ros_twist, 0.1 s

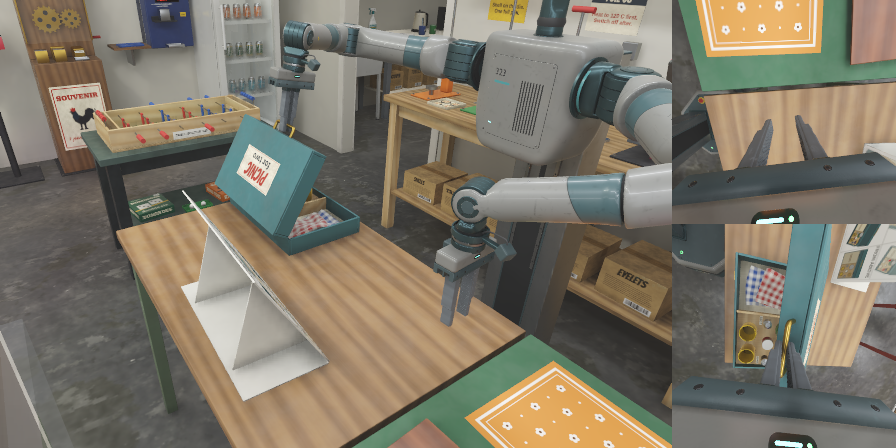R 543 -473 1108, 19 0 -98, 98 5 19, 10. L 528 257 911, 1 0 -100, 99 13 1, 42. Base. Camera 1138 751 1526, -47 -74 -48, -85 53 2

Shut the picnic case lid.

right_twist: {linear: {x: -0.189, y: -0.012, z: -0.147}, angular: {x: 0.00, y: 0.00, z: 0.00}}
right_gripper: {position: 0.008}
left_twist: {linear: {x: 0.000, y: 0.000, z: 0.000}, angular: {x: 0.00, y: 0.00, z: 0.00}}
left_gripper: {position: 0.042}
cmd_vel: {linear: {x: 0.000, y: 0.000}, angular: {z: 0.00}}
